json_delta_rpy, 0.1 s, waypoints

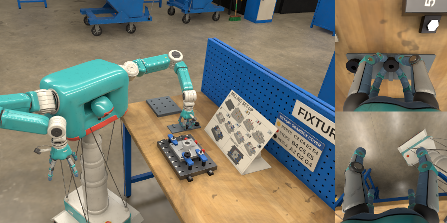R 289 -360 166, -1 0 -100, -17 98 0, 126, tips 0 -73 123, 72 0 123, 0 72 123, -72 0 123. L 370 442 22, 1 0 -100, 32 -95 1, 28, tips 0 21 123, 20 0 123, 0 -21 123, -21 0 123. Base. Camera 1200 -866 1079, -51 68 -53, 77 63 6

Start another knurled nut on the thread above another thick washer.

{"right": {"position": {"x": -0.4, "y": -0.1, "z": 0.1}, "rotation": {"roll": 0.1, "pitch": -0.5, "yaw": -0.2}, "thumb": {"thumb_x": 0.0, "thumb_y": 0.1, "thumb_z": 0.0}, "index": {"index_x": -0.1, "index_y": 0.0, "index_z": 0.0}, "middle": {"middle_x": 0.0, "middle_y": -0.1, "middle_z": 0.0}, "ring": {"ring_x": 0.1, "ring_y": 0.0, "ring_z": 0.0}}, "left": {"position": {"x": -0.1, "y": 0.0, "z": 4.4}, "grip": 0.10, "thumb": {"thumb_x": 0.0, "thumb_y": -14.7, "thumb_z": -6.6}, "index": {"index_x": -20.0, "index_y": 0.0, "index_z": -10.3}, "middle": {"middle_x": 0.0, "middle_y": 20.2, "middle_z": -10.4}, "ring": {"ring_x": 19.4, "ring_y": 0.0, "ring_z": -10.2}}, "base": {"forward": 0.0, "left": 0.1, "turn_left": 0.0}}
